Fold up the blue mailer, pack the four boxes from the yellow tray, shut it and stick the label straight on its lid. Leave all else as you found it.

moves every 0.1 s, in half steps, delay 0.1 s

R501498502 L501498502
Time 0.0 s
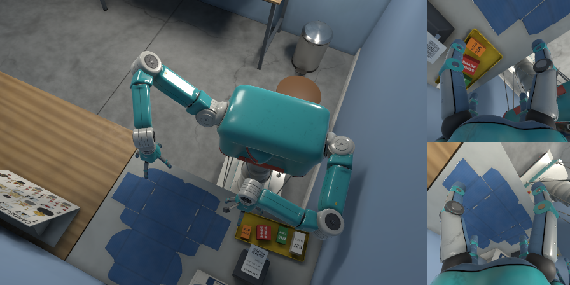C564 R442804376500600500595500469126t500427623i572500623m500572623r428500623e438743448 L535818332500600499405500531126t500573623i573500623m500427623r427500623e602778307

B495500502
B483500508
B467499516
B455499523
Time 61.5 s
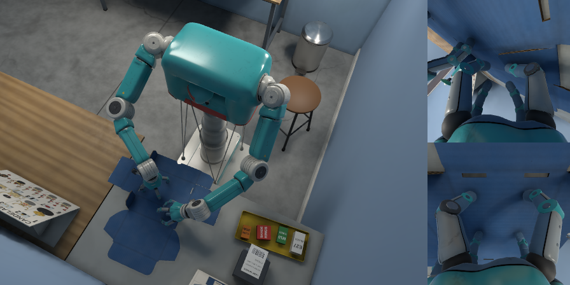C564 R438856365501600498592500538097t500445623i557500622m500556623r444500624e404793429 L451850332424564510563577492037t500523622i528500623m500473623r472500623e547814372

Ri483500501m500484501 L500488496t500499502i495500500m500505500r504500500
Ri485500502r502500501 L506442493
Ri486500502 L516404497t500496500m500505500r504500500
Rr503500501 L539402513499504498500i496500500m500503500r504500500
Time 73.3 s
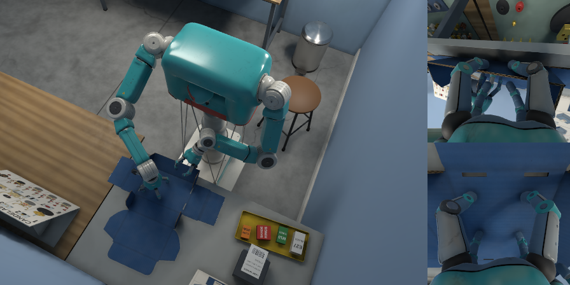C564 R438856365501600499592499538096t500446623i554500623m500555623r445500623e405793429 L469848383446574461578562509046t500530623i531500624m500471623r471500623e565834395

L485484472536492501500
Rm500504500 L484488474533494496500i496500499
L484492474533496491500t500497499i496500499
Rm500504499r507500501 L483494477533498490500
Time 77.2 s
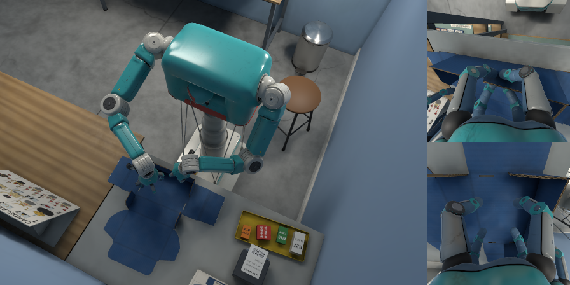C564 R434837364499600499592501538068t500458623i538500623m500539623r459500624e400784428 L463846376466593513588526540003t500511617i513500618m500495616r495500616e545825386

R400486436487500506500t500512500i494500500m500495500r506500500
R408496439489500505500t500512500i494500500m500494500r506500500
R435522455491498504500t500512500m500494500r506500500
R463546471t500506500i494500500r506500500
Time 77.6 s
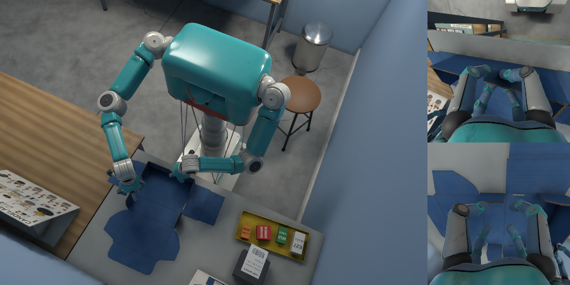C564 R415833351496599490592508538048t500469623i530500624m500530623r469500624e400779426 L463846376466593513588526540003t500511617i513500618m500495616r495500616e545825386

R481562482i497500500m500498500r503500500
R491556491t500504499i492500498m500493498r507500498
R497532497t500506500i495500500m500495500r506500500
Ri495500500m500495500
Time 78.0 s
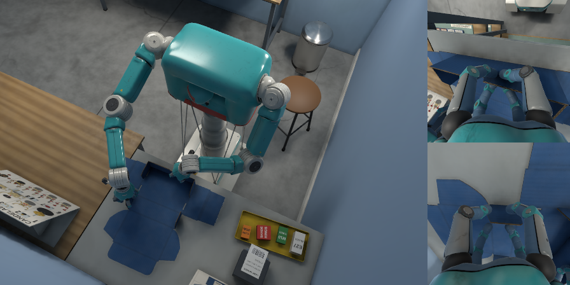C564 R410844347495599488592509538036t500475623i525500623m500525623r475500623e405782424 L463846376466593513588526540003t500511617i513500618m500495616r495500616e545825386

Rt500505500i496500500m500496500r504500500
Rt500505500i495500500m500495500r505500500
Rt500505500i495500500m500495500r506500500
Rt500505500i495500500m500496500
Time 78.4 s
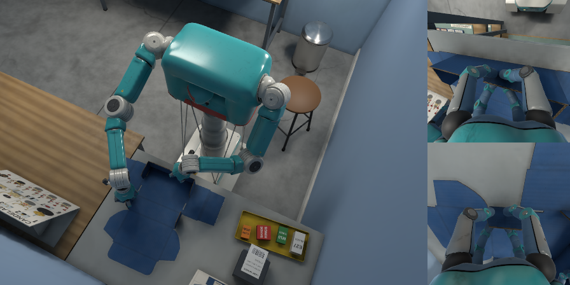C564 R410845347495599488592510538024t500482623i519500623m500519623r481500623e406783424 L463846376466593513588526540003t500511617i513500618m500495616r495500616e545825386

R499500498t500505500i495500500m500495500r505500500
Rt500505500i495500500m500495500r506500500
Rt500505500i495500500m500495500r506500500
Rt500505500i495500500m500495500r506500500
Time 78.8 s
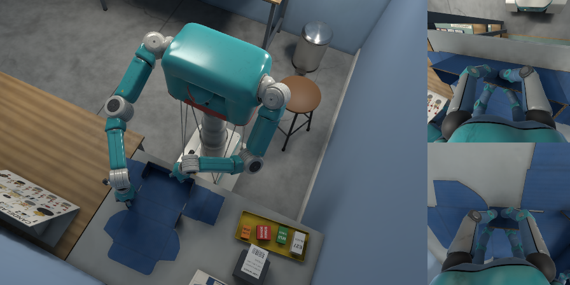C564 R410845346495599488592510538013t500488623i514500623m500514623r486500624e406783424 L463846376466593513588526540003t500511617i513500618m500495616r495500616e545825386

Rt500505500i494500500m500495500r506500500
Rt500500499i494500500m500494500r501500499
Ri496500499m500499499
Rt500506497i494500497m500494497r508500496
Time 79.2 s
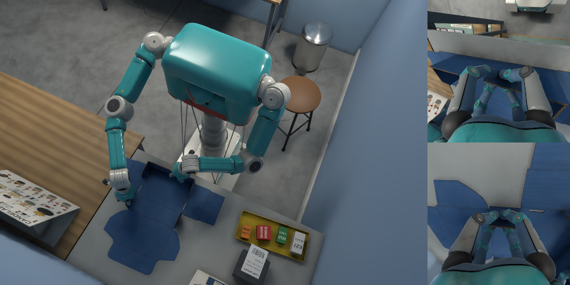C564 R410845346495599488592510538006t500491624i509500624m500511624r490500625e406783424 L463846376466593513588526540003t500511617i513500618m500495616r495500616e545825386

Rt500510495i490500493m500490493r514500493
Rt500512494i487500491m500486491r517500491
Rt500510495m500486492
Rm500487493
Rr514500492
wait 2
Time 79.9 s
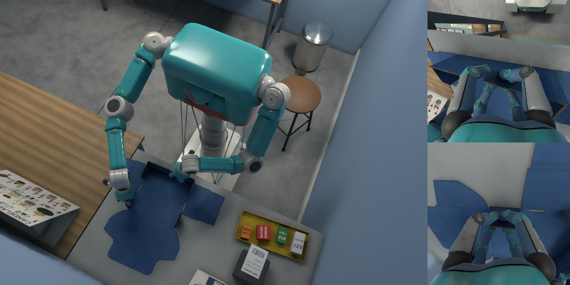C564 R410845346495599488592510538003t500492623i508500623m500509623r491500623e406783424 L463846376466593513588526540003t500511617i513500618m500495616r495500616e545825386

hold
hold
R497500499
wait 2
R505494506495500502500
R513488514487500506500
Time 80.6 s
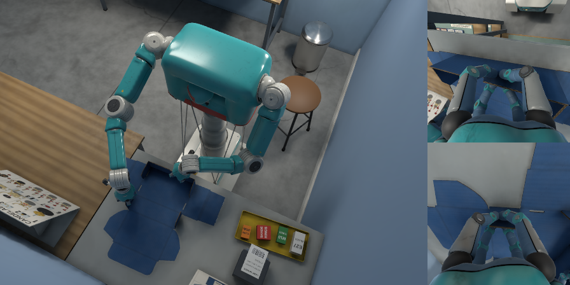C564 R410845346495599488592510538003t500492623i508500623m500509623r491500623e406783424 L463846376466593513588526540003t500511617i513500618m500495616r495500616e545825386

R513486523478500510500
R512488527472500511500e436506547
R513492529470500511500
R512496527470500511500
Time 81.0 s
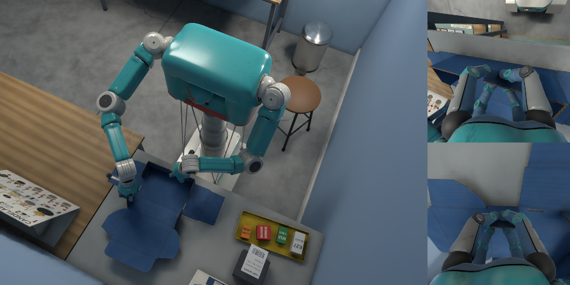C564 R412842350488595472591522536003t500492623i508500623m500509623r491500623e394785432 L463846376466593513588526540003t500511617i513500618m500495616r495500616e545825386

R514498526470500511500
R512498527468500512500
R513500529468498512500
R513502529470498511500
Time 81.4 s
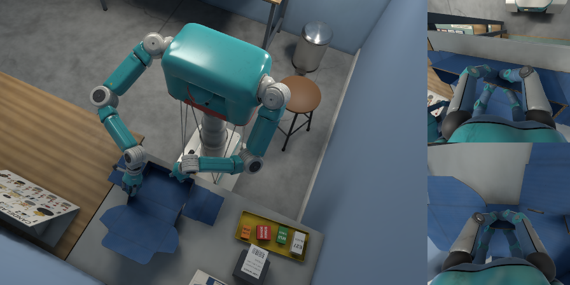C564 R414841354479585451588538528003t500492623i508500623m500509623r491500623e386788441 L463846377466593513588526540003t500511617i513500618m500495616r495500616e545825386

R513506529470500511500
R516508530470500511500
R517510532478500510500
R514514531487500506500i487499492m499487492r514499492
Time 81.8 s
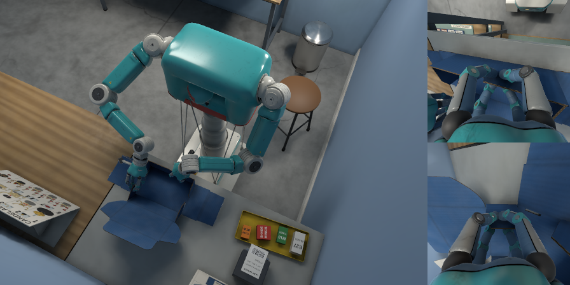C564 R416841359472569433584551518003t500492623i508500623m500509623r491500623e383794448 L463846376466593513588526540003t500511617i513500618m500495616r495500617e545825386

R510512522i487499492m499487492r514499492
Ri487499493r514499493
Ri488499493r514499493
Ri488499493r514499493
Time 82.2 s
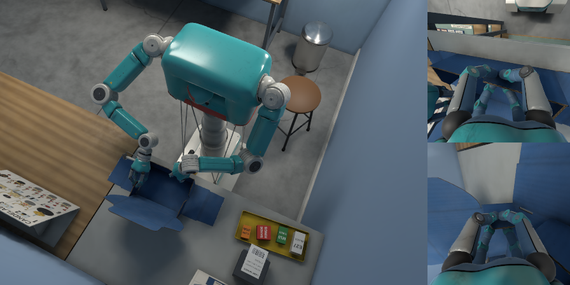C564 R418843363470563428582555514003t500492623i508500623m500509623r492500623e383797451 L463846376466593513588526540003t500511617i513500618m500495616r495500617e545825386

Ri487499492m499487492r514499492
Ri487499492m499487492r514498492 L501524502
Ri487498492m499487492r514498492
Ri487498492m499487492r514498492
Ri487498492m499487492r514498492 L499524503
Ri487498492m499487492r514498492
Ri487498492m499487492r513498492
Ri487498492m499487492r513498492
Ri487498492m499487492r513498492
R500506504i487498492m499487492r513498492
R501510513498502501500i487498492m499487492r513498492
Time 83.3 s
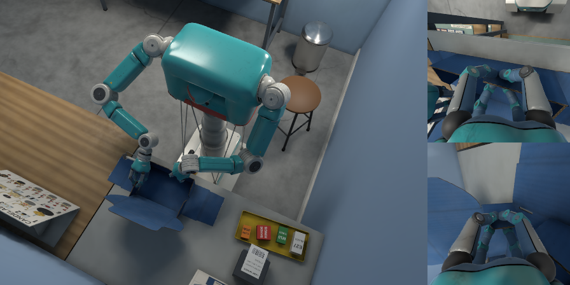C564 R418843363470563428582555514003t500492623i508500623m500509623r492500623e383797451 L463846376466593513588526540003t500511617i513500618m500495616r495500617e545825386

R504514523495502502500i487498492m499487492r513498492
R505518526493500503500i487498492m499487492r513498493
R505520522491498504500i487498492m499487492r513498493
R504518518489496505500i487498492m499487492r513498493
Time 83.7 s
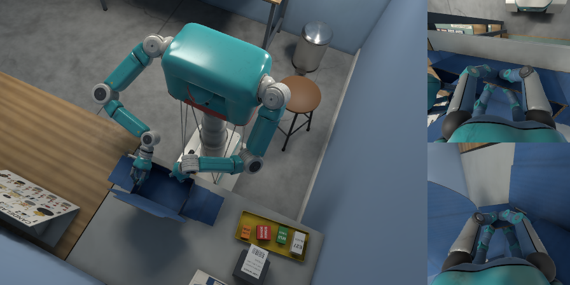C564 R418844367468558425581557510003t500492623i508500623m500509623r492500623e382800454 L463846376466593513588526540003t500511617i513500618m500495616r495500617e545825386

R502516514487494506500i487498492m499487492r513498493
R501512511491496504500i487498492m499487492r513498493
R501510506495500502500i487498492m499487492r513498493
Ri487498492m499487492r513498493
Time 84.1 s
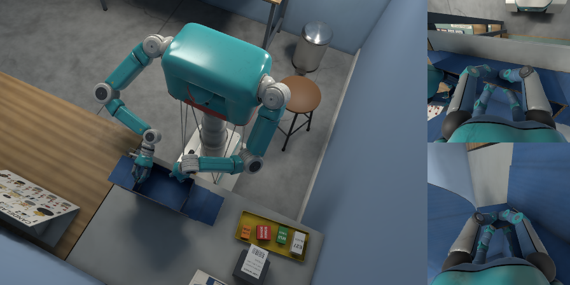C564 R419846369469550419579561507003t500492623i508500623m500509623r492500623e382803458 L463846376466593513588526540003t500511617i513500618m500495616r495500617e545825386

R502506504501500502500i487498492m499487492r513498493
Ri487498492m499487492r513498493
Ri487498492m499487492r513498493
Rt500513492i483498488m499483489r517498490
R502512504t500522484i471498475m499471476r530498477
